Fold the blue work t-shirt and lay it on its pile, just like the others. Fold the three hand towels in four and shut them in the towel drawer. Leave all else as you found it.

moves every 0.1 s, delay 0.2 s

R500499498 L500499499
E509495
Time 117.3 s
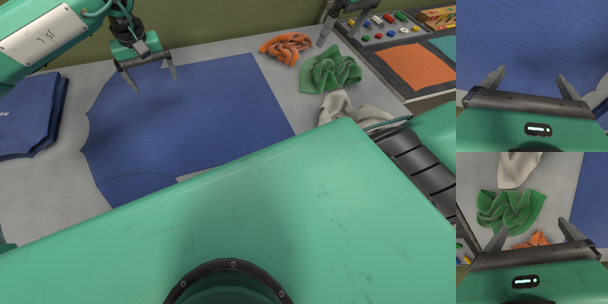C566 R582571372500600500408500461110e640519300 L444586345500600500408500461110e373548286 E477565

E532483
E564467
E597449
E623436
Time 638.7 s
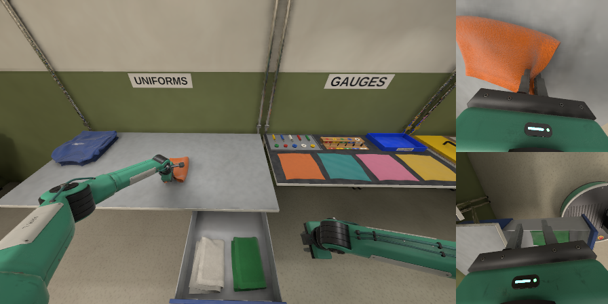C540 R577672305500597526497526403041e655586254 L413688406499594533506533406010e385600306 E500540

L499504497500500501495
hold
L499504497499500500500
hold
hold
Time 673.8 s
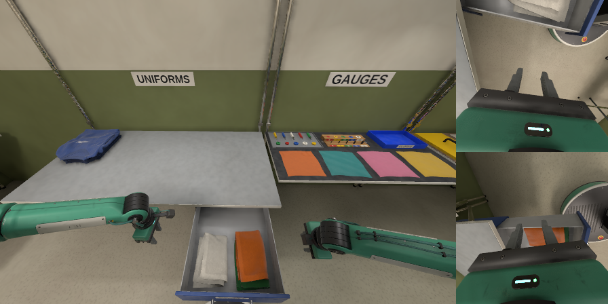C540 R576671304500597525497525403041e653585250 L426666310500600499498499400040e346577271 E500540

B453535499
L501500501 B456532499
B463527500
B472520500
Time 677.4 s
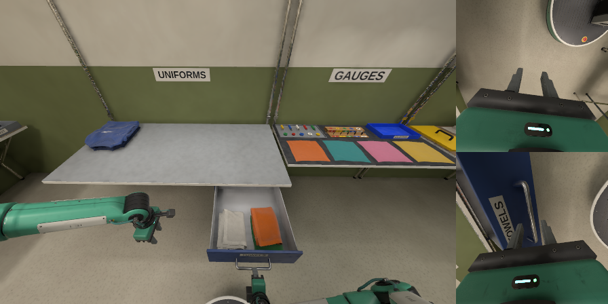C540 R528713288503571571498571430038e613643256 L427667311500600500498500400040e349577275 E500540

hold
R501506506500500500496e498499506
R501512512500499500494e496499509
R500514514
R501514514500500501500
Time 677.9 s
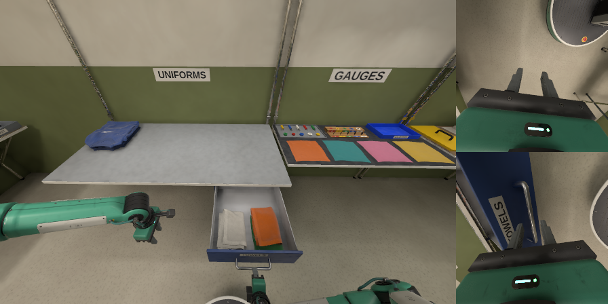C540 R528715291502571571498571430032e613642258 L427667311500600500498500400040e349577275 E500540

R501514514
R501513513
R501508508
hold
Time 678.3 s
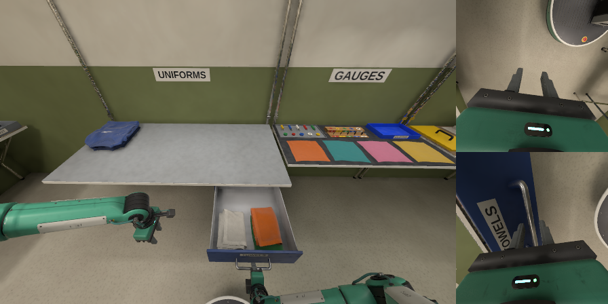C540 R528721297502571571498571430032e611643260 L427667311500600500498500400040e349577275 E500540

hold
hold
hold
R500499499500500500468
hold
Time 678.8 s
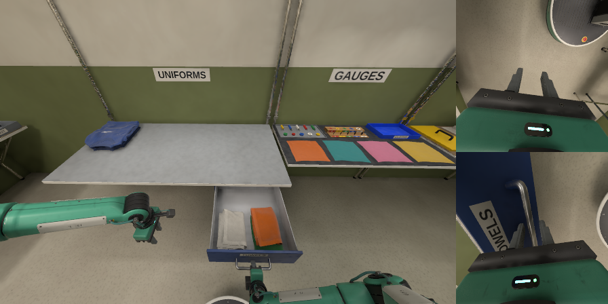C540 R529723298502571571498571429032e611643260 L427667311500600500498500400040e349577275 E500540

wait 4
R501500500
R501500503
R501500507
R501500513
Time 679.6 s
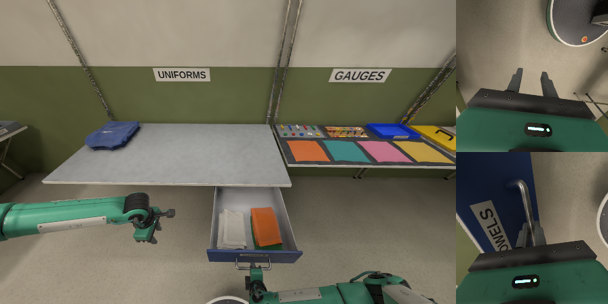C540 R528722298502571571498571429012e611643260 L427667311500600500498500400040e349577275 E500540

R502500521
R502500526
R502500529
R502500531
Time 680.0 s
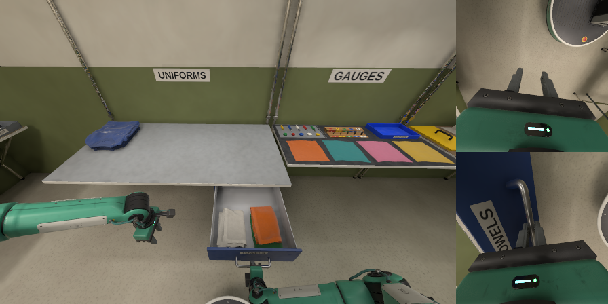C540 R529723303502571570498570429012e610642263 L427667312500600500498500400040e349577276 E500540

R502500534
R503500537
R503501539
R503501541
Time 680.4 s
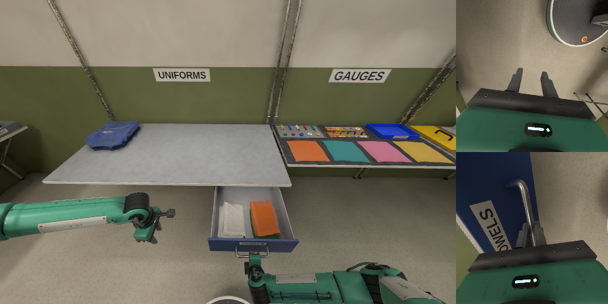C540 R529723314502571570498570429012e610641267 L427667312500600500498500400040e349577276 E500540

R503501541
R503501540
R504501540
R504501540
